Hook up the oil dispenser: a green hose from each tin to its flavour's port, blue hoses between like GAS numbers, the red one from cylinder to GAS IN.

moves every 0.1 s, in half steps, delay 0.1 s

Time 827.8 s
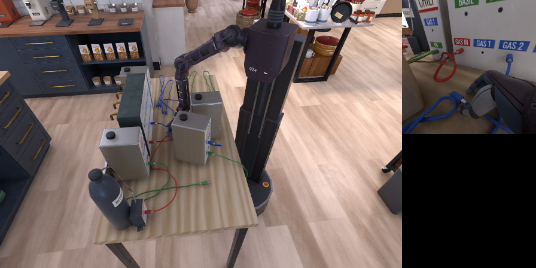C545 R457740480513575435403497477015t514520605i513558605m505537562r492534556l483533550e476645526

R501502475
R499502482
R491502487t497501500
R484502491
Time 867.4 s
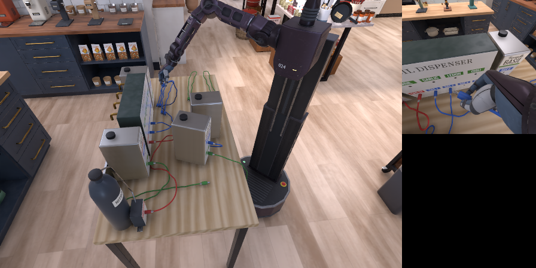C545 R447671516505579438417537541003t514530604i513552605m506538552r491536547l482535543e511583552

hold
hold
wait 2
Re506516519
Re510526531
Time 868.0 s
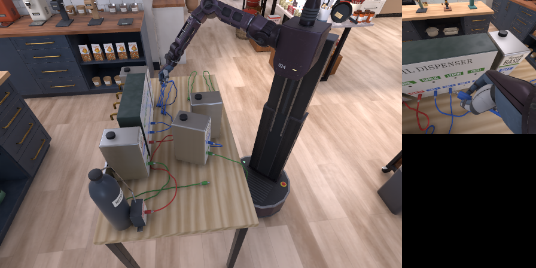C545 R447671516505579438417537541003t514530604i513552605m506538552r491536547l482535543e511583552

Re510532533
Re512534532
Re512534530
Re511534526
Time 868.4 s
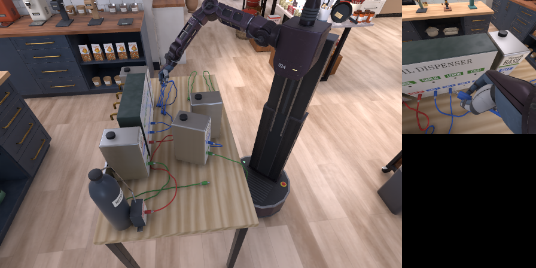C545 R447671516505579438417537541003t514530604i513552605m506538552r491536547l482535543e514588558

Re508532521
Re507528517
Re507526515
Re509524515
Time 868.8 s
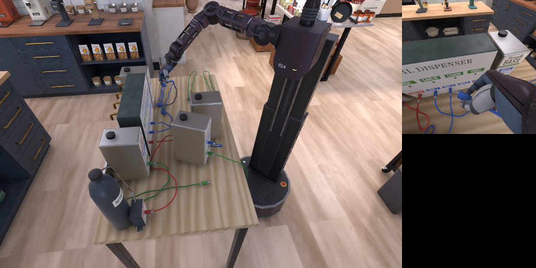C545 R447671516505579438417537541003t514530604i513552605m506538552r491536547l482535543e516593562

hold
Re503516507
Re504520509
R502498498
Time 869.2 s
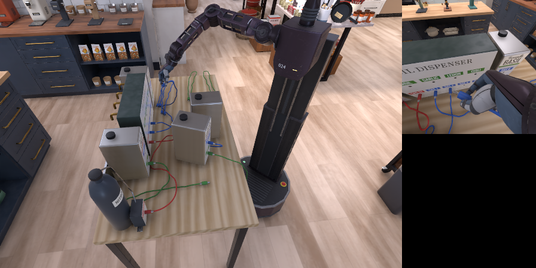C545 R447671516505579438417537541003t514530604i513552605m506538552r491536547l482535543e517597564

hold
hold
hold
hold
hold
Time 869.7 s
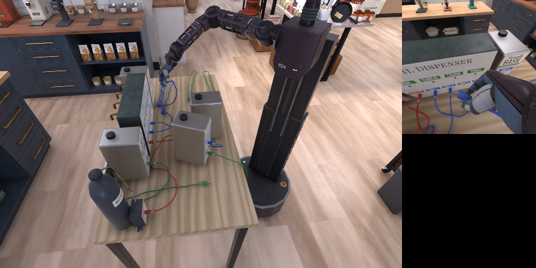C545 R447671516505579438417537541003t514530604i513552605m506538552r491536547l482535543e517599565

hold
B501501500
B507508499
B517518498
B523525498
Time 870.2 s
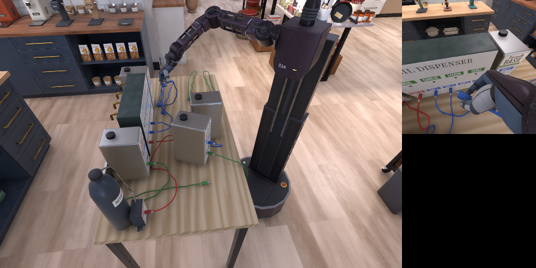C545 R448671515505578438417537541003t514530604i513552605m506538552r491536547l482535543e518599564

B522524498
B513515499
hold
B500500500
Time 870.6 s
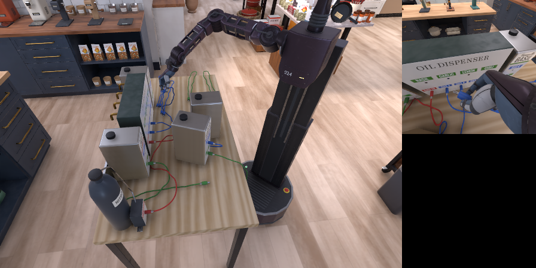C545 R450671500505579439417537542003t514530604i513552605m506538552r491536547l482535543e520599552

B501500499
B502502499
B503503500
B504504500
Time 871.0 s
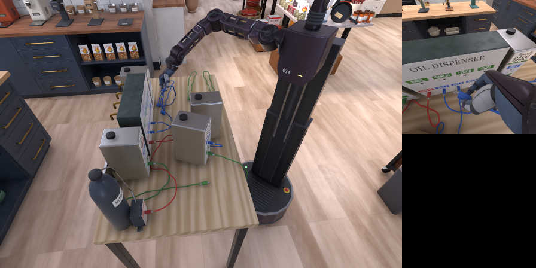C545 R449672504505578438417537541003t514530604i513552605m506538552r491536547l482535543e520599552

B504505500
B505506500
B505506500
B506506499
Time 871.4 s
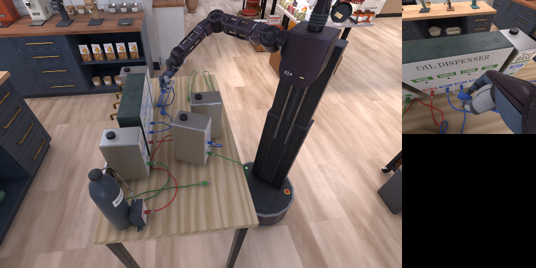C545 R450671500504579438417537541003t514530604i513552605m506538552r491536547l482535543e520599549

B506507499
B507507499
B507507499
B507508499
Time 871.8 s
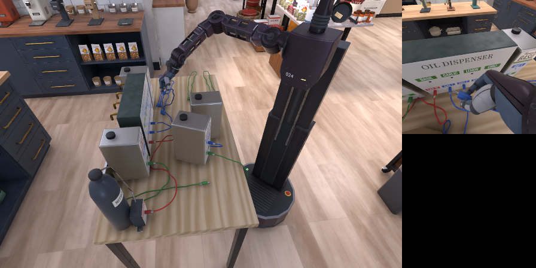C545 R451671496504579438417537542003t513530604i513552605m506538552r491536547l482535543e521599546

Rt500512496 B507508500
B507508500
Rt500511495i502489495 B507508499
Rt499498502i500501502m499499510r501498509l500498507 B507508499
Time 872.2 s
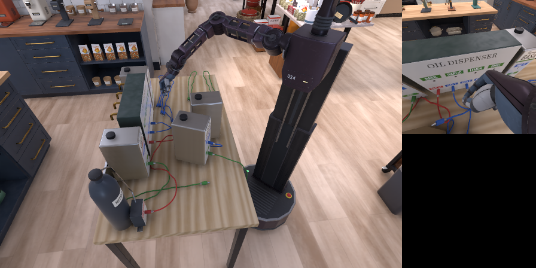C545 R451671492504579438417537542000t514537602i514545603m506538552r491536547l482535543e522599541

Rt499499502 B507508499
Ri500500502 B507508499
Rt499502501i500496500m500500503 B507507499
Rt500507497i501491497r499500500 B499499500
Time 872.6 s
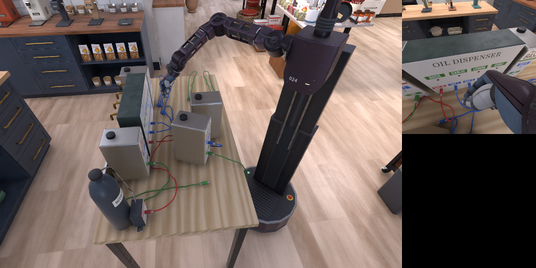C545 R452671488504579438417537542000t513535605i514547606m505537562r492534555l482533549e523599537

Rt502520491i504479490m500500498r499500497l501500498
Rt504528485i506472484m500500497
Rt504531483i506470482
Rt505529483i507472482m500500497r500500498l501500498
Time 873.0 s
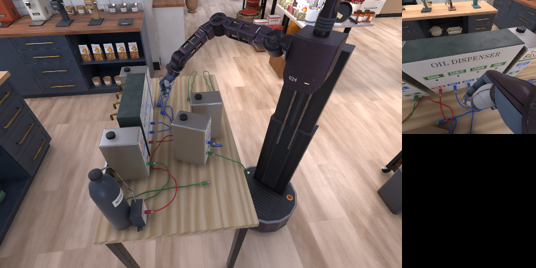C545 R452672490504578438417537542000t511537604i514543605m505537560r491534553l482533548e523599537

Ri506473483m500500497r500500498
Rt508518488i504487489r500500498l501500498
Rt507515490i503491493m500500498r500500498l500500498
Rt506514491i503492494m500500498r500500498
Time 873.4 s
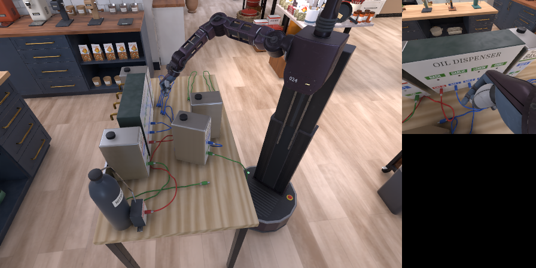C545 R452671489504579439417537542000t508548598i517528597m505538558r491534551l483533546e523599537

Rt506513491i503493495m500500498r500500498l500500498
Rt506511492m500500498r500501498l500501498
Rt505510493i504494495r500501498
Rt504508494
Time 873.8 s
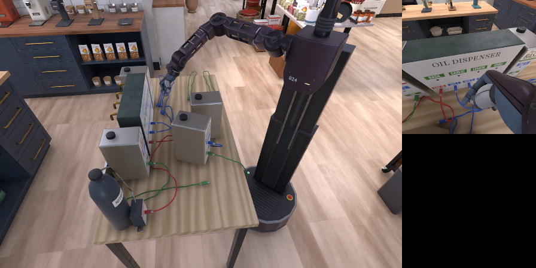C545 R452671489504579438417537542000t509551595i517527597m505540557r492534549l482533544e523599537

Ri504495496r500501499l500501500
Rt503507495i503497498m501500498r500501499l500501500
Rt503506495i504497498
Rt502500499i501502502r500501498l500501499
Rt501492504i501510507m500500498l500501498
Rt500485507i500518510m500500498r500501498
Rt501486507m500499499r500501500l500500501
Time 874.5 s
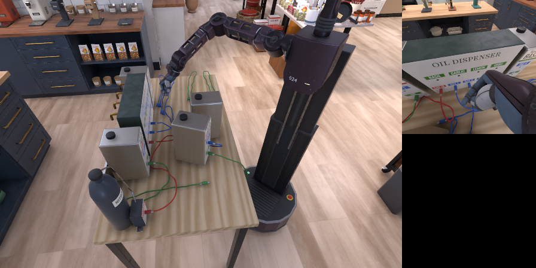C545 R452671489504579438417537542000t509549595i517528598m506541555r492536546l482535542e523599537

Rt501479507i501516506m500496508r500498510l501497509
Rt501479504
Rt501484502i500505501r500498508
Rt501492500i499500500l500500502
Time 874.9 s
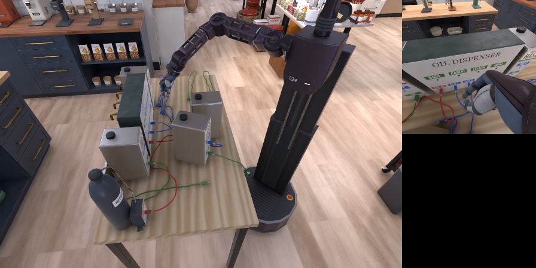C545 R452671489504579438417537542000t509530603i517546606m505537560r492534553l482533548e523599537

Rt501497501i498498500
Rt501500501i498497500
Rt502503500i500494498
Rt503516495i503481491m500500497r500500498l500500498
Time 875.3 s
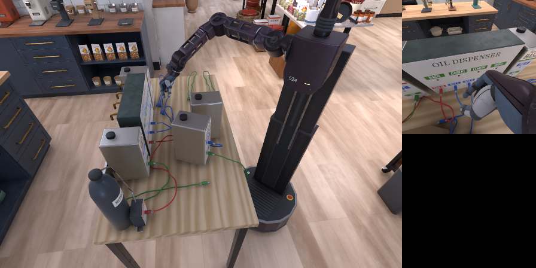C545 R452671489504579438417537542008t510521604i516546607m505537563r492534555l482533550e523599537

Rt504527489i505473484l501500498
Rt504526488i506476484r500500497
Rt503519492i504484490m500500497l501501498
Rt504508497i503494496r500500498l501500498
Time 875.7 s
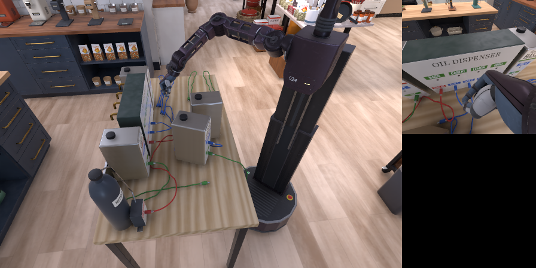C545 R452671489504579438417537542000t509531601i516533601m505537560r492534554l483533548e523599537

Rt503492504i499511506m500500497r500500498l500500498
Rt502488506i498519509m500500504r500500503l499500503
Rt502491505i499517509
Rt503487505l500500503
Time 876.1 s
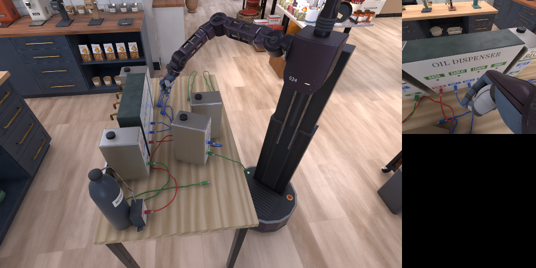C545 R452671489504579438417537542000t508537599i517529598m505537558r492534552l482533547e523599537

hold
hold
Rt501500500i499500500
Rt501504500
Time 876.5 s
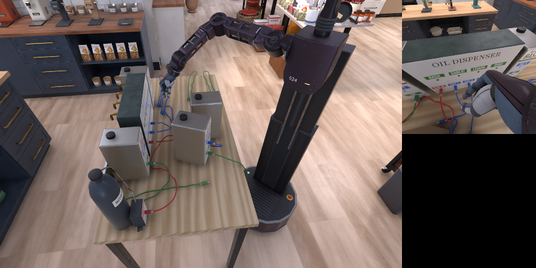C545 R452671489504579438417537542003t511525604i516544606m505537562r492534555l482533550e523599537

R506498497t501505500i499499500 B501499500
R509498496 B501497500
R513500495t500504500 B502495500
R517502495t501505500i499499499 B503493500
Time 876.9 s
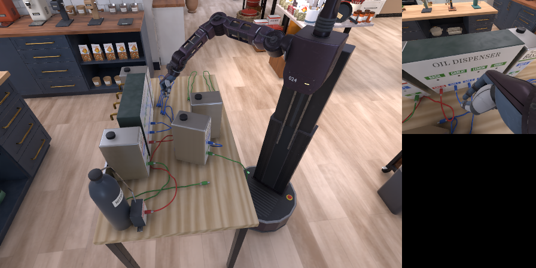C545 R452671489504579438417537542000t512529604i515543605m505537562r492534555l482533550e522598538

R519500494i499499500 B504492500
R521500492t500505500 B504491500
R521500492 B504491500
R521498492t501512496i502488496m500500499r500500499l500500499 B504492500
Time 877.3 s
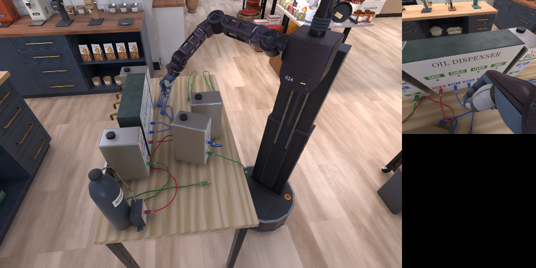C545 R452671489504579438417537542000t512533605i514543606m505537562r492534555l482533550e520597540

R517498495t503523489i504476488m500500497r500500497l500500498 B503494500
R511498496t502516493i503483492l501500498 B502496500
R509498494t502504499i500497499m500500497l501500498
Rt503502500i500499500m500500497r500500498l500500498
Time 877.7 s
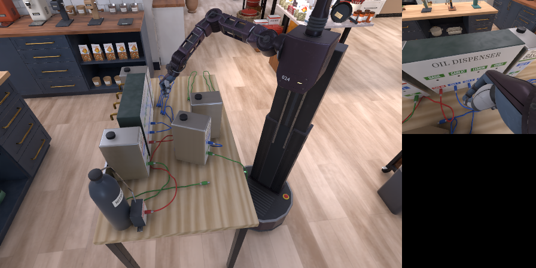C545 R452671489504579438417537542000t509536604i515540605m505537559r492534553l482533548e518595541

Rt503503499i501497499
R504500497r500501498l500501499 B500499500
R504500497i501497499
R504500499t502503499i500499500m500500501r500501500 B501499500
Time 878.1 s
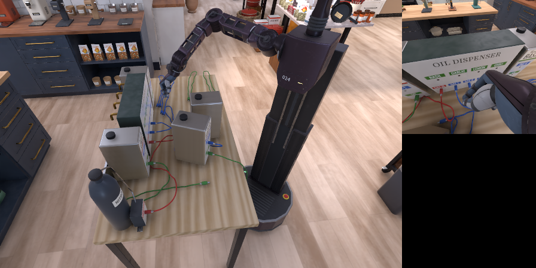C545 R452671489504579438417537542000t510534604i516541605m505537557r492534551l482533546e518595541

R506500497m500500502r500500501l500500501 B501498500
R507500495t501504498i500498499r500500502 B501497500
R507500497t501505498m500500501r500500501 B501498500
R510498498m500500499r499500500 B501498499
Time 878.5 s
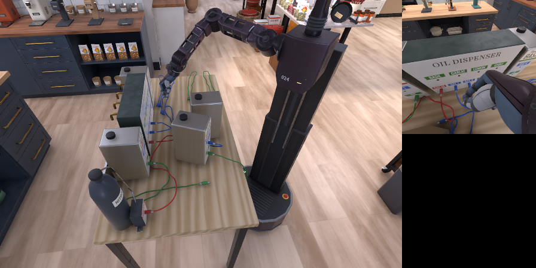C545 R452671489504579438417537542000t511534604i515542605m505537559r492534552l482534547e517595542

R511498496l500500499 B502497499
R509498496r500500499 B502496500
R507500497r500500499 B502496500
R509500494 B501496500
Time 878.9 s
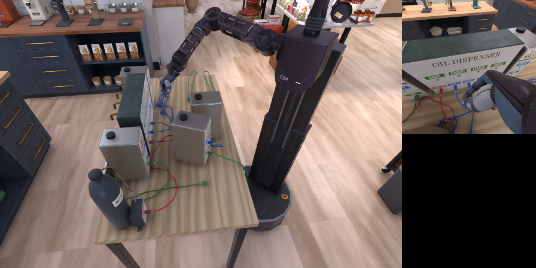C545 R452671489504579438417537542000t511535604i515543605m505537558r492534551l482534546e516594543

R511500496 B502496500
R513498495t501504499 B502496500
R513498495 B502496500
R513500493 B502496500
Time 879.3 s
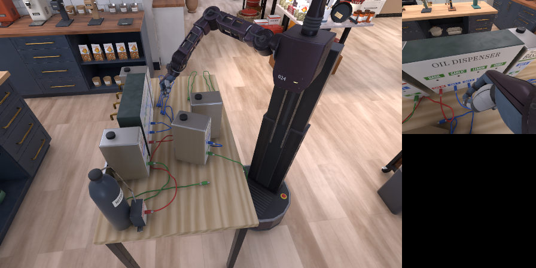C545 R452671489504579438417537542000t510535604i515543605m505537558r492534551l482534546e515594543

R511500496 B502495500
R511500494 B502495500
R513500495 B502495500
R513500495 B502495500
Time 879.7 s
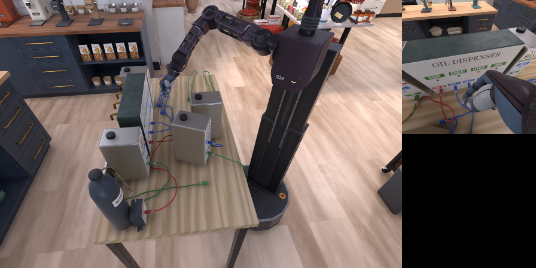C545 R452671489504579438417537542000t510535604i515543605m505537558r492534551l482534546e513593544

R515498493 B502495500
R513498493 B503495500
R513500495t502503499i501497499 B503495500
R513500495 B502495500
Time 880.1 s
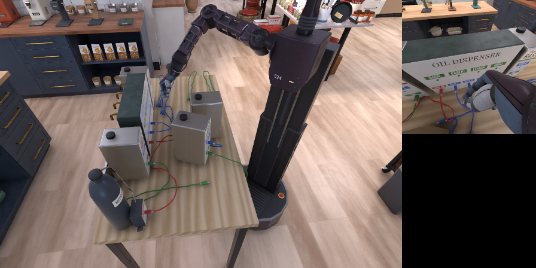C545 R452671489504579438417537542000t510535604i515543605m505537558r492534551l482534546e512592546

R513500493t501503499 B502495500
R513498495 B502495500
R513500495 B502496500
R513500495 B502496500
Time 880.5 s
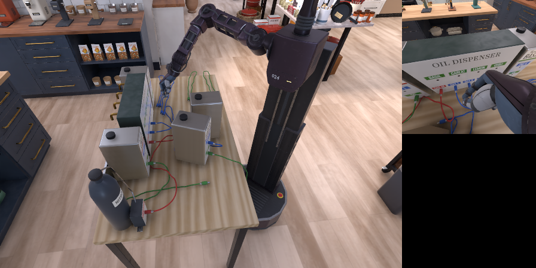C545 R452671489504579438417537542000t511535604i516543605m505537558r492534551l482534546e510592547

R513500495 B503495500
R513500493 B503495500
R509500496 B502496500
R509500496 B501496500
